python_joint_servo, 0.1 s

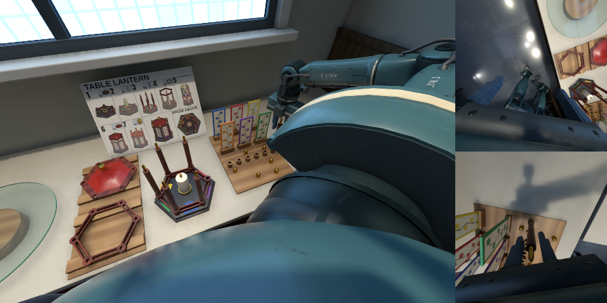R joints 75 103 -94 98 -90 71 86, 279 -585 923, -1 -1 -100, -100 3 0, 30. L joints 141 63 -110 120 -57 102 -95, 329 262 1200, -1 0 -100, 48 -88 0, 110. Torso joints 443. Base. Head -49 48. Camera 81 -60 1369, 44 -51 -74, -76 -66 0
right.servo_j([1.309, 1.800, -1.646, 1.706, -1.564, 1.240, 1.509])
right.gripper.move(0.030)
left.servo_j([2.459, 1.095, -1.914, 2.091, -0.998, 1.778, -1.653])
left.gripper.move(0.110)
torso.move(0.443)
base.move(0.000, 0.000, 0.000)
head.move(-0.856, 0.832)

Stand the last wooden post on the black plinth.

right.servo_j([1.287, 1.783, -1.677, 1.693, -1.566, 1.185, 1.512])
head.move(-0.855, 0.832)
